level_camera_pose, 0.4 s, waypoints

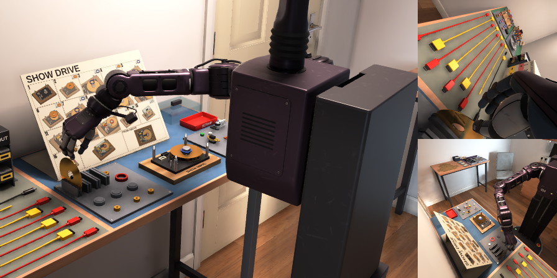R -295 620 1242, -26 94 23, -66 0 -75, 16, tips 13 25 105, 20 54 105, 5 54 105, -8 34 55, -18 33 50. Base. Camera 754, 2 41 91, 100 -6 0
R426655561474594523434500425016t500500500i500500500m500500500r500500500l500500500 B500500500

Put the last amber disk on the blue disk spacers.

R424663563474594523434500425016l500500499
